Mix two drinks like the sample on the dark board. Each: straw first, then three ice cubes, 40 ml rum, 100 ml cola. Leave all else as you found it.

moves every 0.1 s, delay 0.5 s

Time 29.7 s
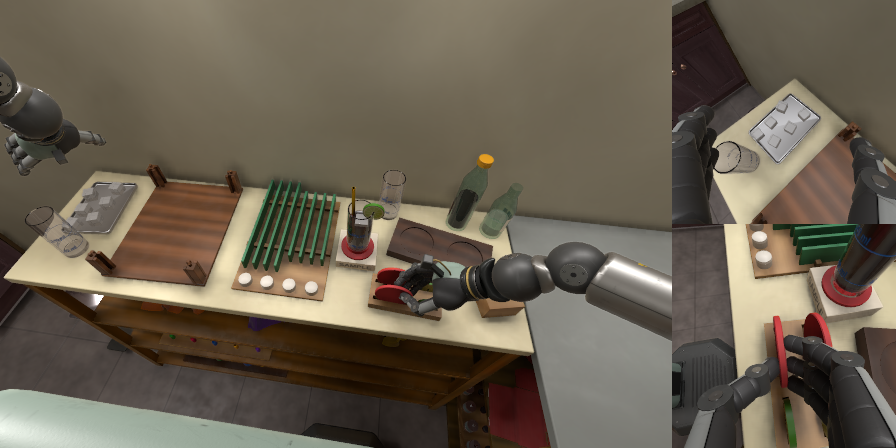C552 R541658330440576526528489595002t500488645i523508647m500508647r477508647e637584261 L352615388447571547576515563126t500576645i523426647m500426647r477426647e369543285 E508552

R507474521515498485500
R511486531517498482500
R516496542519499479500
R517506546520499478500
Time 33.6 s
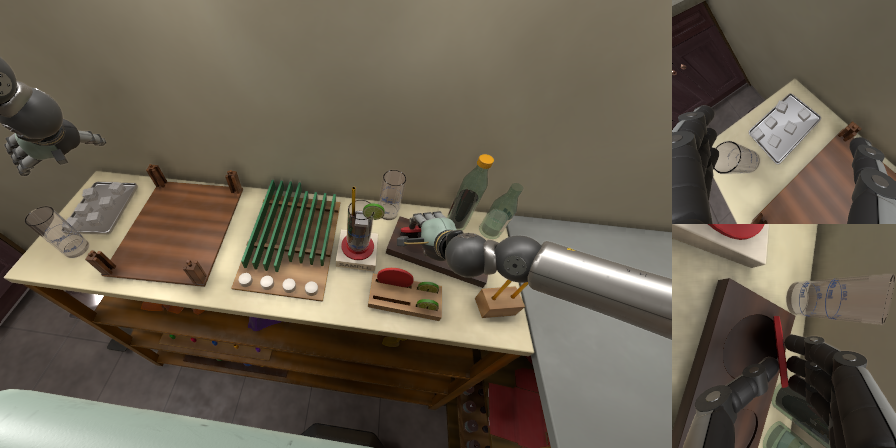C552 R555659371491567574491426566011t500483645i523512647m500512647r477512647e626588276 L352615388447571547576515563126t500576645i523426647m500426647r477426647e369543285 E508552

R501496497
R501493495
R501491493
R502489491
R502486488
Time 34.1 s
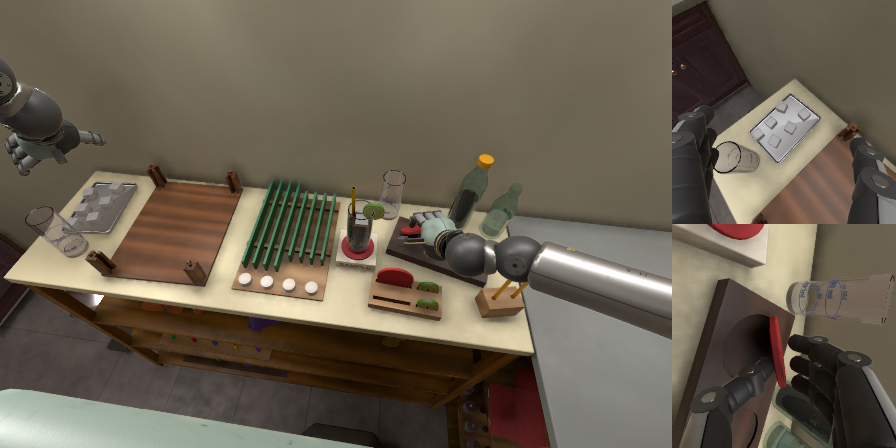C552 R555659371491567574491426566014t500482645i523513647m500513647r477514647e626588276 L352615388447571547576515563126t500576645i523426647m500426647r477426647e369543285 E508552

R503484486e507491496
R502489490i500502500m500502500r500502500
Rt500501500
hold
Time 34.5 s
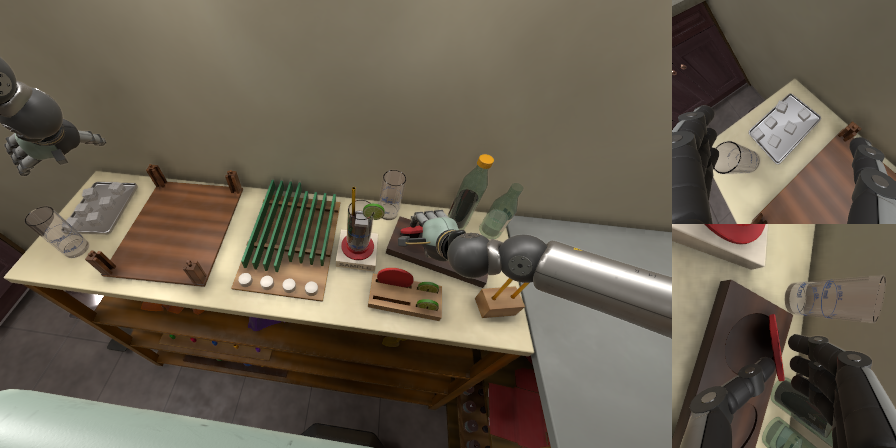C552 R555655368491567574491426566014t500482645i523513647m500513647r477514647e628587274 L352615388447571547576515563126t500576645i523426647m500426647r477426647e369543285 E508552

hold
hold
R496498492496500505500t500499500i500501500m500501500r500501500
R492496484491500510500t500496500i500504500m500504500r500504500
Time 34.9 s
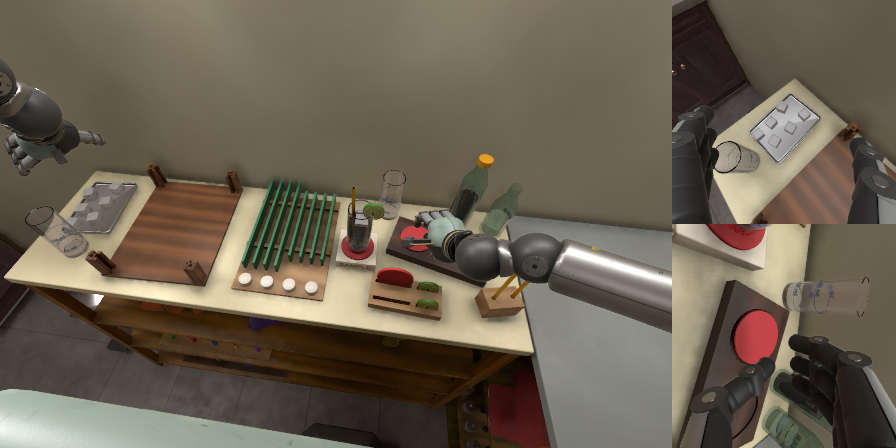C552 R556651365491567574491426566015t500482645i523515647m500515647r477515647e630584273 L352615388447571547576515563126t500576645i523426647m500426647r477426647e369543285 E508552

R489493477487501515500
R486492473483502519500t500497500
R486492471479502521500e505489500
R486492471478501523500
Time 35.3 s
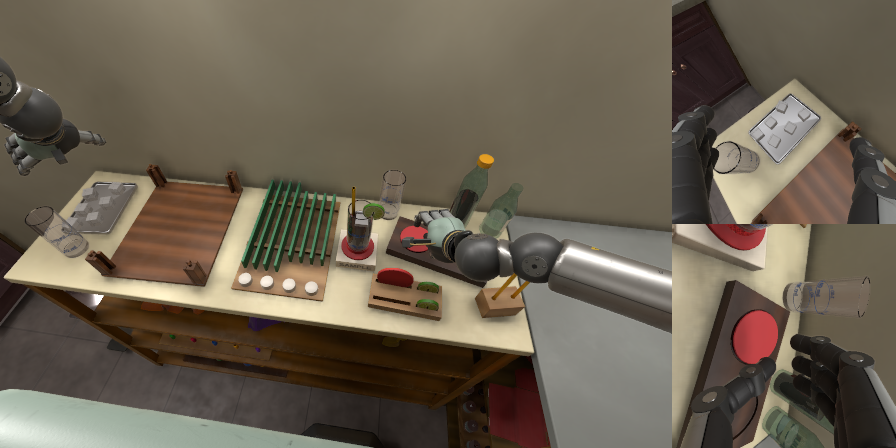C552 R555651364489568572493427568015t500483645i523515647m500515647r477515647e631584272 L352615388447571547576515563126t500576645i523426647m500426647r477426647e369543285 E508552

R487494474478501524500
R489499478479501523500
R492503484482501520500
R496508490486501516500
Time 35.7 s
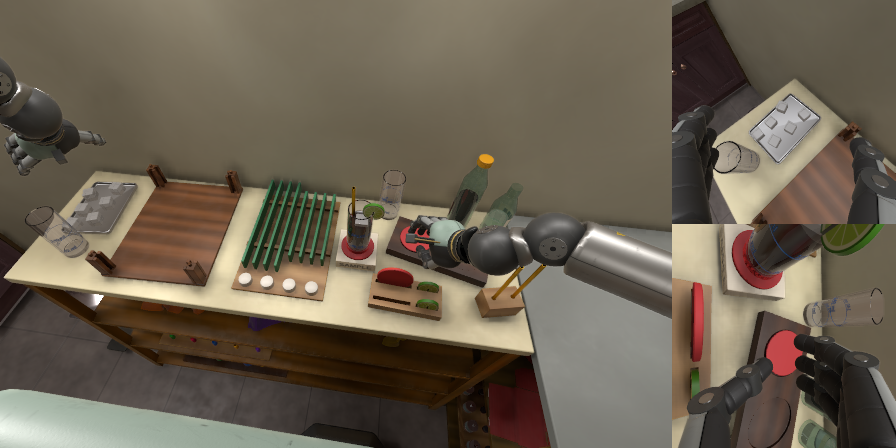C552 R549649353471578555511446583022t500479645i523519647m500519647r477519647e633581271 L352615388447571547576515563126t500576645i523426647m500426647r477426647e369543285 E508552

R499512495491500510500
R500513498
R501509498
hold
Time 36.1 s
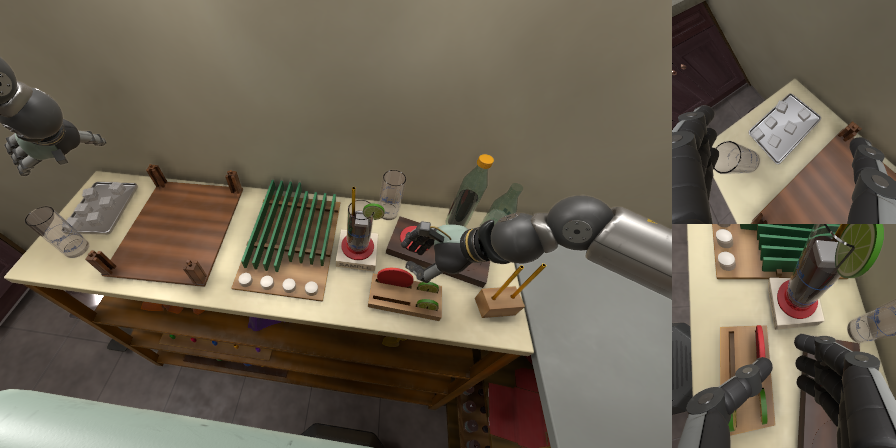C552 R543648343446578531525480595022t500479645i523519647m500519647r477519647e635581268 L352615388447571547576515563126t500576645i523426647m500426647r477426647e369543285 E508552

R501499499
hold
hold
hold
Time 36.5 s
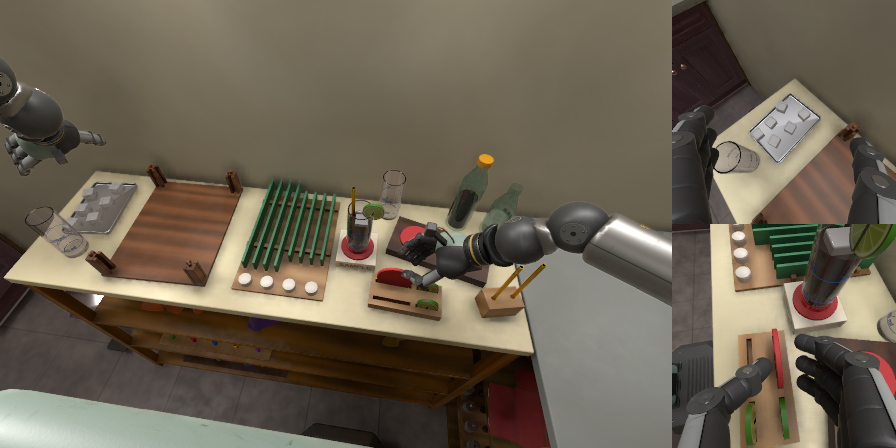C552 R543653341440576525527490596022t500479645i523519647m500519647r477519647e634583267 L352616388447571547576515563126t500576645i523426647m500426647r477426647e369543285 E508552

R501508497500501500500
R501516496500502500500
R501518496
R501514498
R501509498
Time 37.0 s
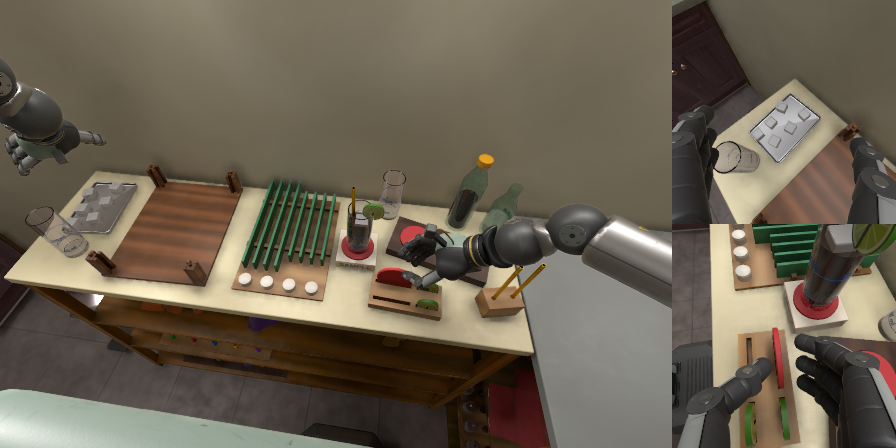C552 R543653342440576525527490596022t500479645i523519647m500519647r477519647e634583267 L352615388447571547576515563126t500576645i523426647m500426647r477426647e369543285 E508552

hold
hold
hold
Rt500504500i500495500m500495500r500495500
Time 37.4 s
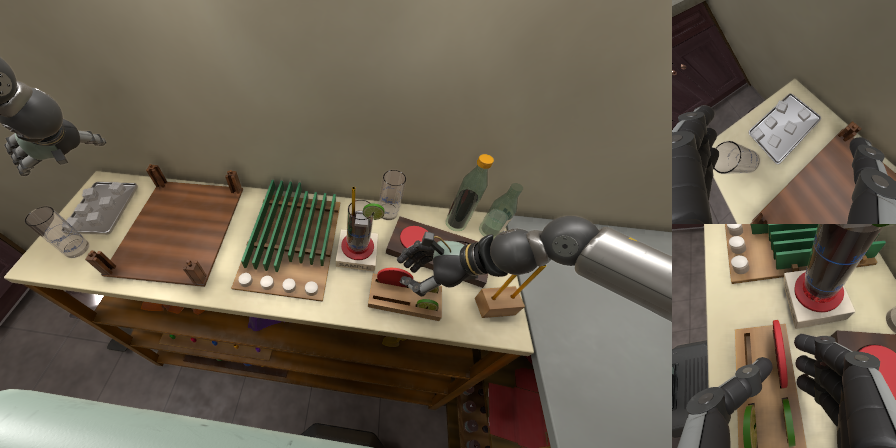C552 R543660341440576526528490595022t500479645i523519647m500519647r477519647e633586267 L352615388447571547576515563126t500576645i523426647m500426647r477426647e369543285 E508552

Rt500506500i500494500m500494500r500494500
Rm500494500r500494500
R501499499t500506500i500494500m500494500r500494500
Rt500506500i500494500m500494500r500494500
Rt500506500i500494500m500494500r500494500
Rt500506499i500494499m500494499r500494499
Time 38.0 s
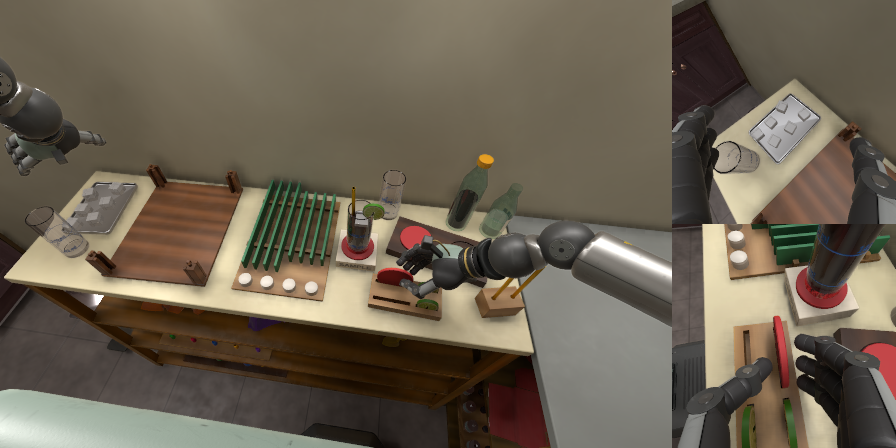C552 R543661341440576526528490595020t500480645i523518647m500518647r477518647e633587266 L352615388447571547576515563126t500576645i523426647m500426647r477426647e369543285 E508552

Rt500502499i500498499m500498499r500498499
Rt500506497i500497498m500497498r500497498
Rt500511494i500495497m500495497r500495497
Rt500514493i500493497m500493497r500493497
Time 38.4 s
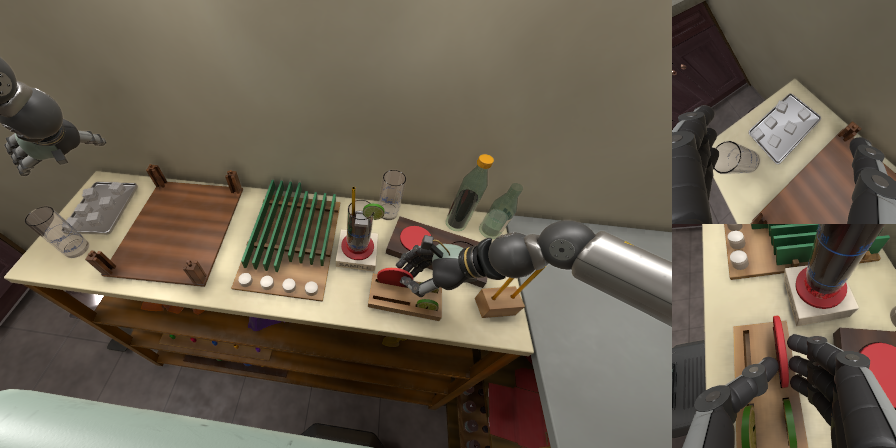C552 R543661341440576526528490595006t500487645i523511647m500511647r477511647e633587266 L352616388447571547576515563126t500576645i523426647m500426647r477426647e369543285 E508552

Rt500513494
R501493499e501495503
R501482499e503490503
R501476501502498500500
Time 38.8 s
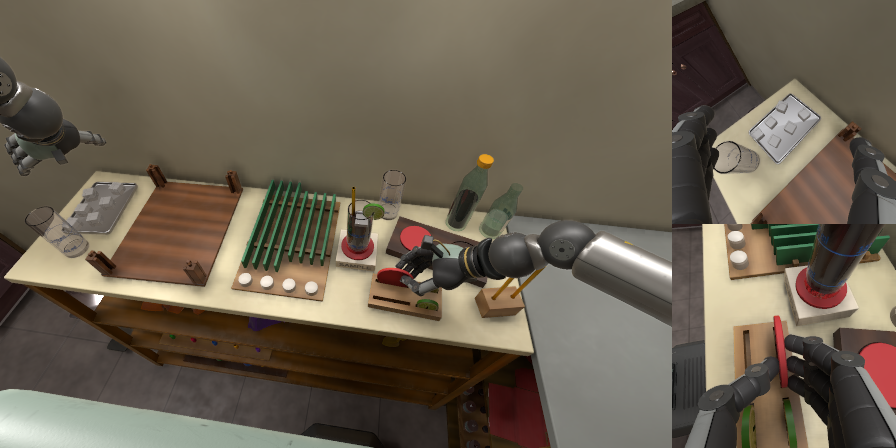C552 R543661341440576526528490595004t500488645i523509647m500509647r477509647e633587266 L352615388447571547576515563126t500576645i523426647m500426647r477426647e369543285 E508552

R500479503505493499500
R503484514511486498500
R506486530517478498500
R511490541522473497500
